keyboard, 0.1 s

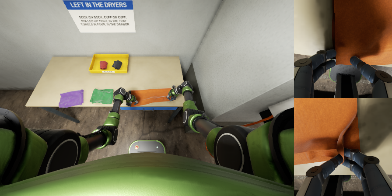R 229 942 466, -8 100 0, 100 8 0, 0, tips 0 -4 146, 12 5 147, -12 3 147. L -140 947 412, 0 100 0, 100 0 7, 28, tips 0 23 145, 12 -22 146, -12 -22 146. Base. Head 0 63. Camera 1784, 0 89 45, 100 0 0

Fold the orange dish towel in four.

L> d2 s1 x8 index 0 1 0 middle 0 2 0
